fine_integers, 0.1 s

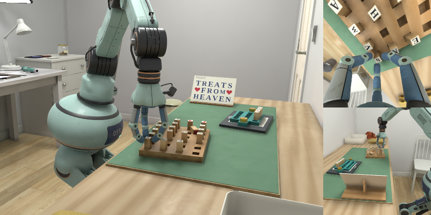R 356 -445 61, -1 -1 -100, 55 -84 0, 25, tips 0 -21 146, 17 10 147, -18 10 146. Base. Camera 652 -1195 345, -31 92 -24, 94 33 3
35619,-44550,6069,30052,8993,-128,2470,0,-2062,14627,1740,1018,14664,-1766,994,14630,0,0,0

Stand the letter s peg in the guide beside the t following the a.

35617,-44556,6096,30048,8993,-128,1631,0,-1662,14627,1340,818,14664,-1366,794,14630,1,-3,0
